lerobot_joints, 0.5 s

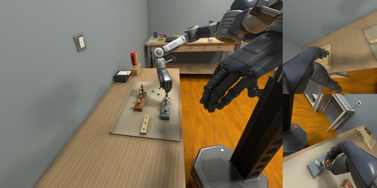R joints 66 74 -103 79 115 -73 -93, 425 -275 923, 1 0 -100, -15 99 0, 3, tips 14 37 124, 24 55 125, 6 55 125, -10 40 62, -21 39 56. L joints -49 96 61 117 -74 -98 -63, 443 229 1207, 0 0 -100, -100 0 0, 96, tips 15 12 123, 21 -106 124, 4 -106 125, -13 -107 122, -28 -104 102. Torso joints 663. Base. Camera 669 457 1402, -9 -83 -55, -98 15 -8
{"right_j1.pos": 66.4, "right_j2.pos": 74.2, "right_j3.pos": -102.8, "right_j4.pos": 79.1, "right_j5.pos": 114.6, "right_j6.pos": -72.9, "right_j7.pos": -93.4, "right_grip.pos": 3, "right_thumb_x.pos": 13.6, "right_thumb_y.pos": 37.4, "right_thumb_z.pos": 124.0, "right_index_x.pos": 24.3, "right_index_y.pos": 55.4, "right_index_z.pos": 125.5, "right_middle_x.pos": 5.5, "right_middle_y.pos": 55.3, "right_middle_z.pos": 124.8, "right_ring_x.pos": -9.6, "right_ring_y.pos": 40.3, "right_ring_z.pos": 61.9, "right_little_x.pos": -20.5, "right_little_y.pos": 39.3, "right_little_z.pos": 55.8, "left_j1.pos": -49.0, "left_j2.pos": 96.2, "left_j3.pos": 61.0, "left_j4.pos": 116.6, "left_j5.pos": -74.2, "left_j6.pos": -98.3, "left_j7.pos": -63.4, "left_grip.pos": 100, "left_thumb_x.pos": 15.1, "left_thumb_y.pos": 12.0, "left_thumb_z.pos": 123.1, "left_index_x.pos": 21.1, "left_index_y.pos": -105.7, "left_index_z.pos": 124.2, "left_middle_x.pos": 4.0, "left_middle_y.pos": -106.2, "left_middle_z.pos": 125.3, "left_ring_x.pos": -12.5, "left_ring_y.pos": -106.9, "left_ring_z.pos": 121.5, "left_little_x.pos": -28.1, "left_little_y.pos": -104.4, "left_little_z.pos": 102.2, "t1.pos": 662.6, "forward.pos": 0.0, "left.pos": 0.0, "turn_left.pos": 0.0}

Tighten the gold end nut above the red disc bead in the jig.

{"right_j1.pos": 80.7, "right_j2.pos": 80.0, "right_j3.pos": -115.1, "right_j4.pos": 101.0, "right_j5.pos": 97.6, "right_j6.pos": -34.8, "right_j7.pos": -38.0, "right_grip.pos": 0, "right_thumb_x.pos": 15.8, "right_thumb_y.pos": 48.7, "right_thumb_z.pos": 120.2, "right_index_x.pos": 22.6, "right_index_y.pos": 48.8, "right_index_z.pos": 123.0, "right_middle_x.pos": 5.5, "right_middle_y.pos": 51.4, "right_middle_z.pos": 122.8, "right_ring_x.pos": -9.6, "right_ring_y.pos": 40.7, "right_ring_z.pos": 57.7, "right_little_x.pos": -20.8, "right_little_y.pos": 40.3, "right_little_z.pos": 52.3, "left_j1.pos": -48.9, "left_j2.pos": 96.2, "left_j3.pos": 61.1, "left_j4.pos": 116.4, "left_j5.pos": -74.1, "left_j6.pos": -98.3, "left_j7.pos": -63.3, "left_grip.pos": 100, "left_thumb_x.pos": 15.1, "left_thumb_y.pos": 12.0, "left_thumb_z.pos": 123.1, "left_index_x.pos": 21.1, "left_index_y.pos": -105.7, "left_index_z.pos": 124.2, "left_middle_x.pos": 4.0, "left_middle_y.pos": -106.2, "left_middle_z.pos": 125.3, "left_ring_x.pos": -12.5, "left_ring_y.pos": -106.9, "left_ring_z.pos": 121.5, "left_little_x.pos": -28.1, "left_little_y.pos": -104.4, "left_little_z.pos": 102.2, "t1.pos": 662.4, "forward.pos": 0.0, "left.pos": 0.0, "turn_left.pos": 0.0}
